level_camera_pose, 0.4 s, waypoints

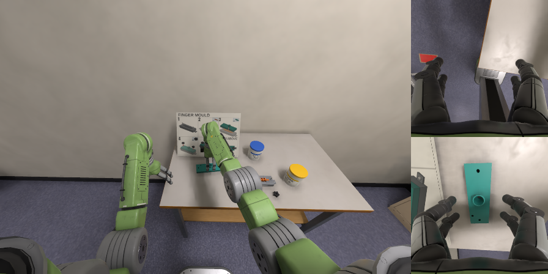R 25 675 520, 0 100 0, 11 0 -99, 84, tips 18 -50 146, 18 50 147, -18 50 147, -18 -50 146. L -243 604 353, 0 100 0, 99 0 14, 126, tips 18 74 147, 18 -74 147, -18 -74 147, -18 74 147. Base. Camera 743, 0 67 74, 100 0 0
R506669380500600500511500401084t500500500i500500500m500500500r500500500 L439651338500600500599500514126t500500500i500500500m500500500r500500500 B500500500

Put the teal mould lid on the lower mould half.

R506680380500600500511500401070t500509500i500493500m500490500r500510500
